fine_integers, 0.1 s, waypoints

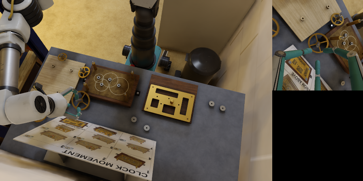R 610 -107 76, -36 0 -93, -43 89 17, 36, tips 0 -25 199, 21 12 200, -21 12 200. Base. Camera 784 214 872, -36 -12 -93, -32 95 0
60957,-10686,7643,6593,-26990,-1303,3616,0,-2507,19941,2112,1201,19959,-2088,1201,19959,0,0,0

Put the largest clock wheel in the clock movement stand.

60711,-10637,7293,6596,-27024,-1282,3590,0,-2419,19964,2144,1210,19966,-2112,1225,19967,-3,4,1
